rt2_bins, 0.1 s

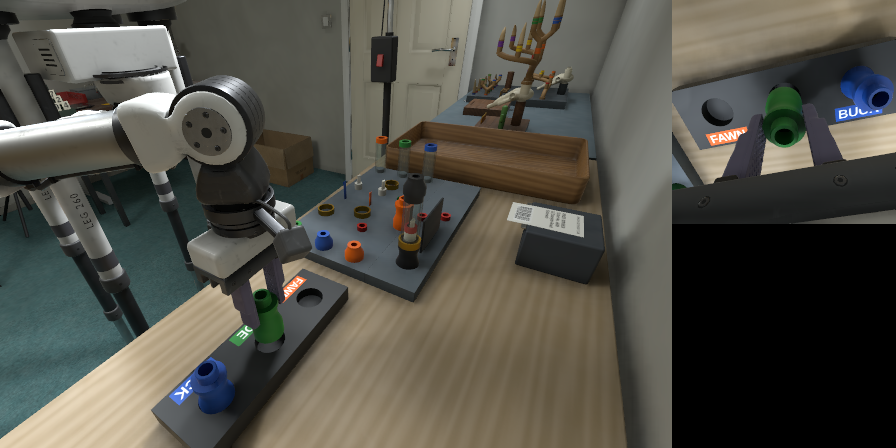R 705 -154 96, 0 0 -100, 4 -100 0, 36. Camera 947 -326 387, -50 68 -54, 82 57 -4

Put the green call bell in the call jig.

0 128 128 127 128 128 128 195
